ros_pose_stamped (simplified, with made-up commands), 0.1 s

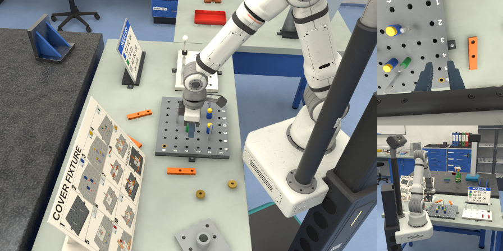R 240 363 965, 1 0 -100, -86 51 -1, 25. Base. Camera -497 773 1816, 63 -34 -70, -44 -90 4
pose: {position: {x: 0.2396, y: 0.3632, z: 0.9652}, orientation: {x: -0.494, y: 0.869, z: -0.002, w: 0.002}}
gripper: {position: 0.0249}
base: {forward: 0.0000, left: 0.0000, turn_left: 0.000}

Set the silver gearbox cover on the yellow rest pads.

pose: {position: {x: 0.1774, y: 0.3865, z: 0.9653}, orientation: {x: -0.477, y: 0.879, z: -0.002, w: 0.000}}
gripper: {position: 0.0579}
base: {forward: 0.0002, left: 0.0000, turn_left: 0.000}
